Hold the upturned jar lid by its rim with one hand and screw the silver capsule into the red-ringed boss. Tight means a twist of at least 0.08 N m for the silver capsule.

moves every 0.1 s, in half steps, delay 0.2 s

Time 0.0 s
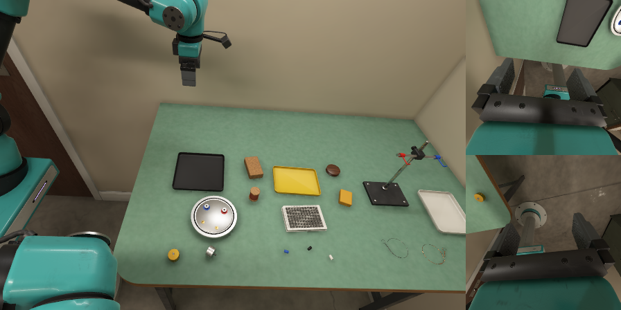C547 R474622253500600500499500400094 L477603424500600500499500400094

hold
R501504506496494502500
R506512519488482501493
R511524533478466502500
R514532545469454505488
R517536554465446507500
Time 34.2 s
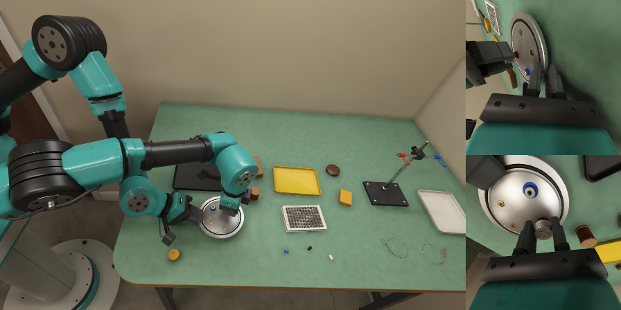C547 R515666348500600501543499590029 L493671342580559506441581495013

R500500500500606502500
R498500500500606502500
R498500500500606502500 L502504500
R498500500500606502500
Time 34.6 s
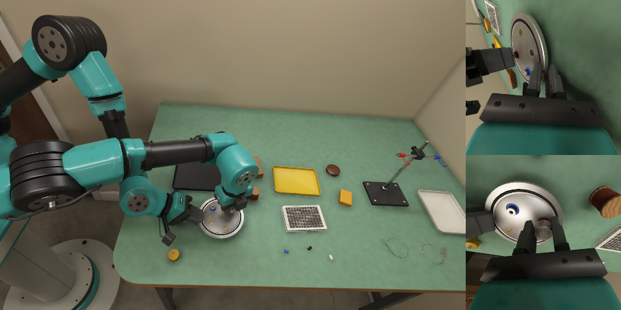C547 R515666348500600501595499532029 L493671342580559506441581495012

R498500500500606504500
R498500500500606504500 L502502500
R498500500500606502500
R498500500500606502500
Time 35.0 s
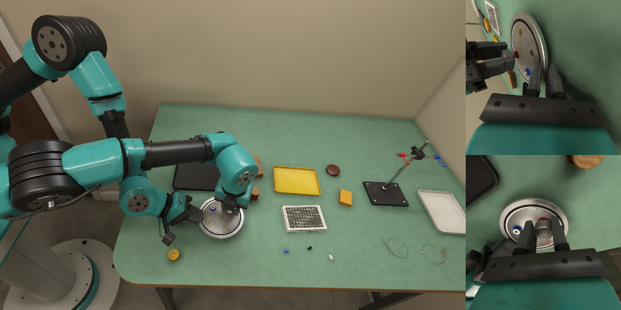C547 R515666348500600501590500455029 L493671342580559506441581495012

R498500500500606504500
R498500500500606504500 L502504500
R498500500500606502500
R498500500500604502500
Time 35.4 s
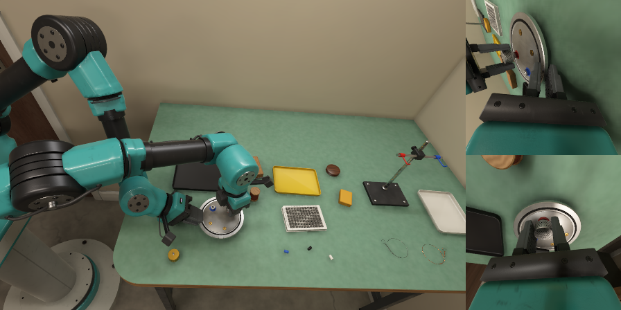C547 R516666348500600501531501405029 L493671342580559506441581495012

R498500502502604502500 L502502500
R498500502502606502500
R498500502500606502500
R498500502500606502500
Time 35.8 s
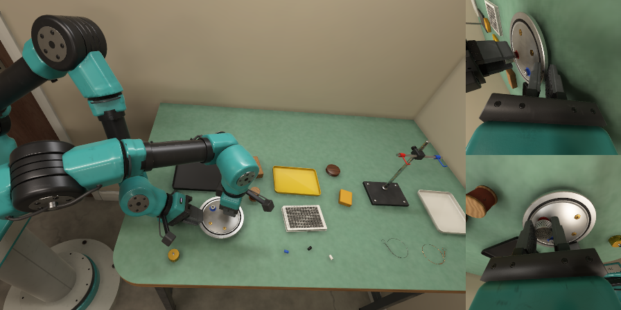C547 R515666348500600501454501411029 L493671342580559507441581495012

R498500502500606502500 L502504500
R498500502500606502500
R498500502500604502500
R500500502500566500510
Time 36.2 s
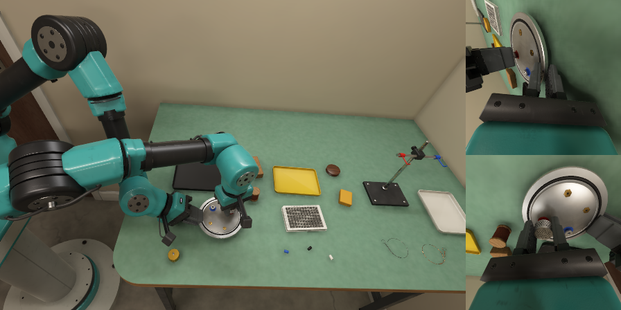C547 R515666348500600501405501470029 L493671342580559507441581495012

R500500502500484500506
R500500502500420500500 L502502500
R500500500500396500500
R500500500500394500500
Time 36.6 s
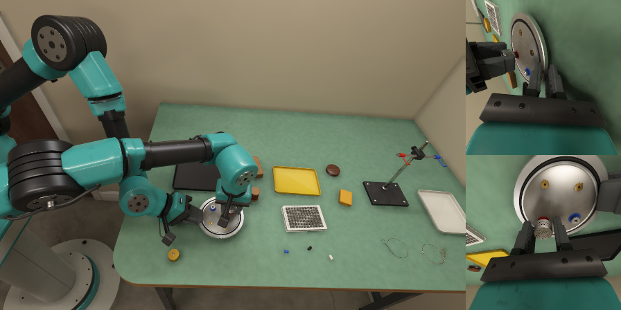C547 R515666348501600501401501489035 L493671342580559506441581495012

R500502500502396500500 L502504502
R500502500502396500500
R500500498500394498500
R500500500500394498500 L502502500
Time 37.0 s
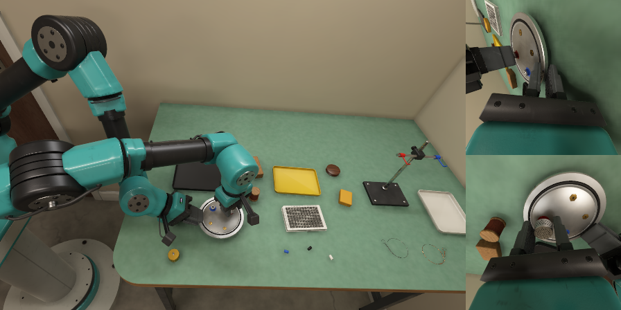C547 R515666348500600502437501422035 L493671342580559506441581495012

R500500500500394498500
R500500500500394500500
R500500500500394500500
R500502500500396498500 L500504500
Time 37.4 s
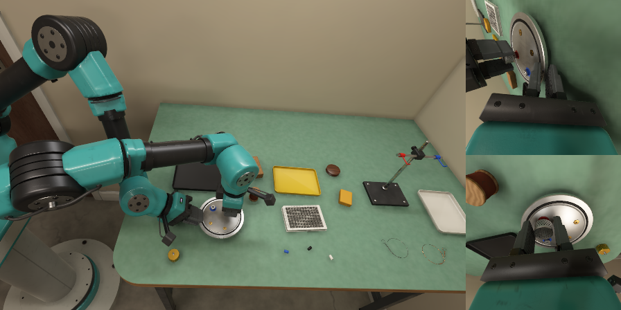C547 R515666348500600502512502401035 L493671342580559506441581495012

R500500500500396498500
R500498500500394498500
R500500500500394500500
R500500500500394500500
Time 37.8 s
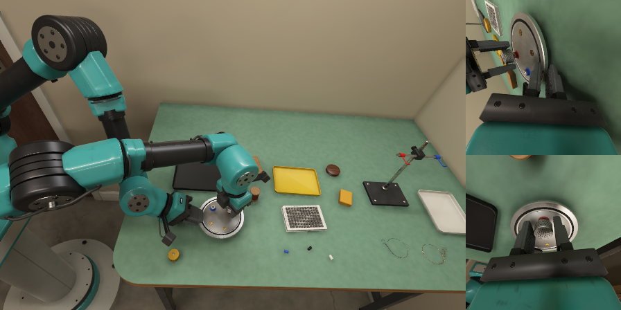C547 R515666348500600501579501439035 L493671342580559506441581495012

R500502500500394498500 L500502500
R500500500500394498500
R500500500500396498500
R500500500500396498500
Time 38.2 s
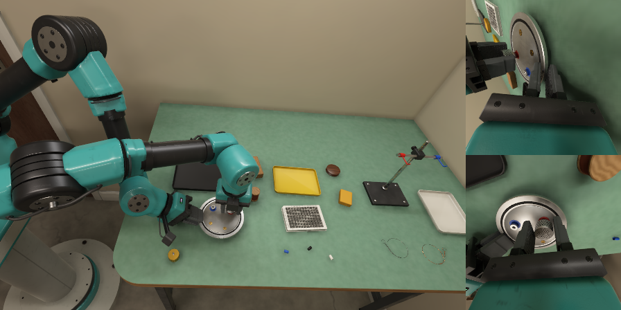C547 R515666348500600501599500514035 L493671342580559506441581495012

R500500500500396500500 L500504500
R500500500500394500500
R500500500500394498500
R500500500500394498500
